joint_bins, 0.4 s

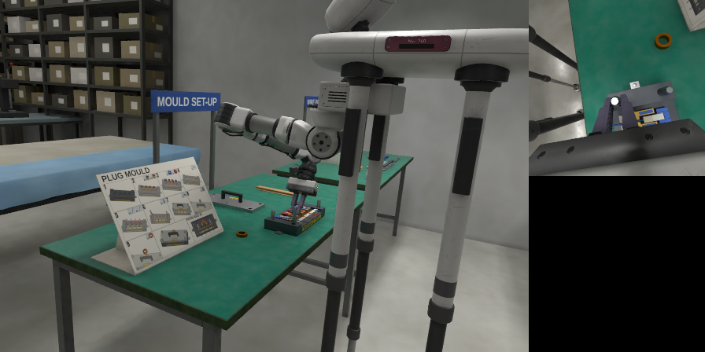R joints -6 99 114 142 82 90 -42, 382 -134 90, 0 51 -86, 100 0 0, 15. Torso joints 682. Base. Camera -156 1115 523, 47 -86 -22, -87 -49 6

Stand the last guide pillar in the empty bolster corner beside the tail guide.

130 125 134 126 134 126 128 0 128 128 128 128
